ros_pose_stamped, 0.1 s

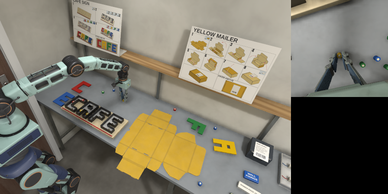R 686 -180 806, -1 0 -100, -1 100 0, 18. Base. Camera -151 -836 1760, 66 36 -66, 52 -85 5
pose: {position: {x: 0.6865, y: -0.1804, z: 0.8057}, orientation: {x: 0.003, y: -1.000, z: 0.001, w: 0.004}}
gripper: {position: 0.0183}
base: {forward: 0.0000, left: 0.0000, turn_left: 0.000}

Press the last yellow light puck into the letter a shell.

pose: {position: {x: 0.6805, y: -0.1767, z: 0.8187}, orientation: {x: 0.003, y: -1.000, z: 0.001, w: 0.004}}
gripper: {position: 0.0085}
base: {forward: 0.0000, left: 0.0002, turn_left: 0.000}
